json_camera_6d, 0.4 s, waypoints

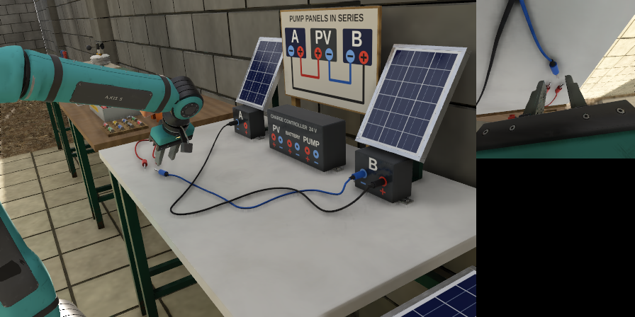R -204 -3 1188, -31 65 70, -73 31 -61, 35. Camera 459, -10 -93 -35
{"arm": {"position": [-0.204, -0.003, 1.188], "rotation": [0.611, 0.696, -0.378, -0.729, 0.309, -0.610], "gripper": 0.035}}

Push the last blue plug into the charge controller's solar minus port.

{"arm": {"position": [-0.212, 0.036, 1.217], "rotation": [0.616, 0.694, -0.374, -0.723, 0.310, -0.617], "gripper": 0.035}}
